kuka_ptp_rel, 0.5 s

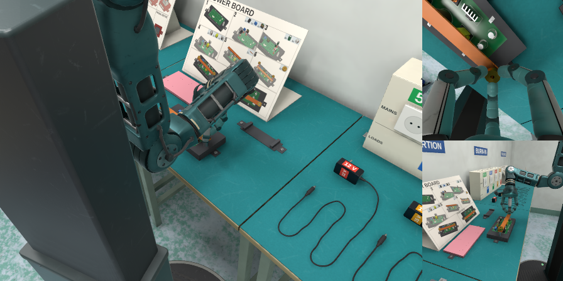R joints 20 -4 107 49 -109 93, 343 4 75, -2 13 -99, -15 -98 -12, 20, tips 0 -18 151, 16 9 151, -16 9 151. Torso joints 828. Base. Camera -294 -309 754, 64 30 -71, 41 -91 -2

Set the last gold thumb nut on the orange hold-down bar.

PTP_REL {A1 0.24, A2 -7.85, A3 7.54, A4 -3.64, A5 19.47, A6 17.69}
GRIP(5.2)
SET_thumb({thumb_x -1.0, thumb_y 1.0, thumb_z 0.5})
SET_index({index_x -1.4, index_y -0.2, index_z -0.2})
SET_middle({middle_x 1.0, middle_y -0.5, middle_z -0.1})
